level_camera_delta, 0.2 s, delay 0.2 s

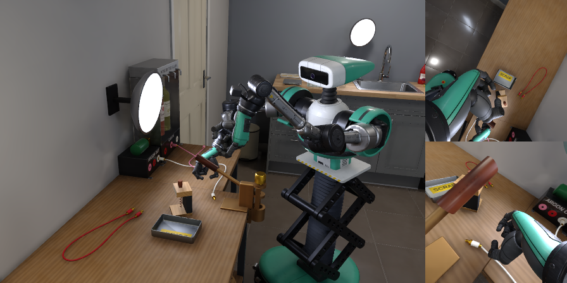R -14 664 1250, 7 94 -33, -99 3 -14, 12, tips 17 28 106, 18 66 107, 6 43 74, -10 40 66, -21 40 59. L 11 389 966, -76 54 37, -29 -79 54, 12, tips 18 -28 107, 17 -66 107, 6 -43 74, -10 -40 66, -21 -39 60. Base. Camera 720, 1 37 93, 100 -2 0

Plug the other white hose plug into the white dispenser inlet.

R514515487501487504499t500500501i500500500m500500500r500500499l499500500 L500500500500500500501t500500500i500500500m500500500r500500500l501500499 B500500500
